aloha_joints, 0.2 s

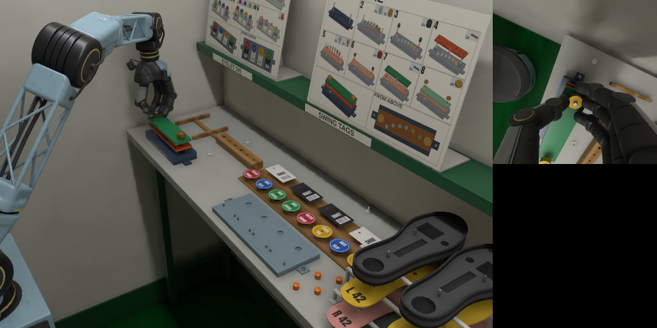R joints -10 36 36 73 -21 78 28, 703 395 98, 0 0 -100, 96 30 0, 20, tips 0 -21 175, 30 9 174, 0 21 178, -30 9 174. Torso joints 258. Base. Camera 68 -1015 783, 50 70 -51, 81 -58 -1
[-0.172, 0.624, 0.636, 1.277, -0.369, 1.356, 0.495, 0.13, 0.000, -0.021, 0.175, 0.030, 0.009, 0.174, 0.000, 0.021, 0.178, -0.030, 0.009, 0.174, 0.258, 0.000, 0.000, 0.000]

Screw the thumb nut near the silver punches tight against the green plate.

[-0.210, 0.620, 0.572, 1.273, -0.334, 1.343, 0.730, 0.03, 0.000, -0.002, 0.167, 0.030, 0.008, 0.174, 0.000, 0.006, 0.173, -0.030, 0.009, 0.174, 0.258, 0.000, 0.000, 0.000]
